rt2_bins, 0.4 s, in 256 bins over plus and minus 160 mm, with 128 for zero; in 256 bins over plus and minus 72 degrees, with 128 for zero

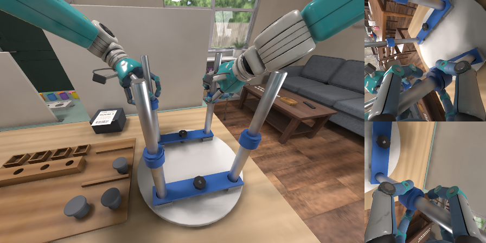R 540 -162 1014, 71 27 -65, 68 -49 54, 37, tips 0 -36 123, 15 0 117, 0 15 117, -35 0 123. L 504 26 1012, -44 -62 -65, -31 79 -53, 34, tips 0 33 123, 15 0 117, 0 -15 117, -38 0 123. Base. Head -8 36. Camera 163 -13 1171, 80 -11 -59, -14 -99 0

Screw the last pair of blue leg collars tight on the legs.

0 126 131 128 129 128 163 125 128 125 128 145 128 133 128 145 133 126 128 127 131 125 129 128 128 167 129 128 131 128 145 128 132 128 111 132 124 128 127 128 128 128 128 128
